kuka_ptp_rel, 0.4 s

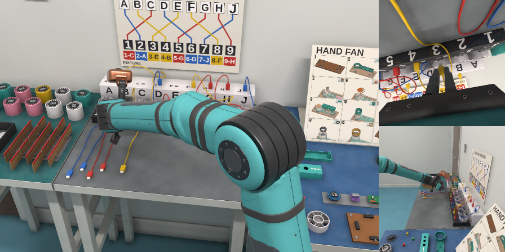R joints -10 17 100 -77 41 100, 934 7 871, 70 -53 -48, 60 80 0, 13. Base. Camera -111 387 1607, 70 -39 -59, -49 -87 0

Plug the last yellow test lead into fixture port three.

PTP_REL {A1 0.11, A2 0.24, A3 0.34, A4 -0.66, A5 -0.22, A6 0.82}
GRIP(0.0)
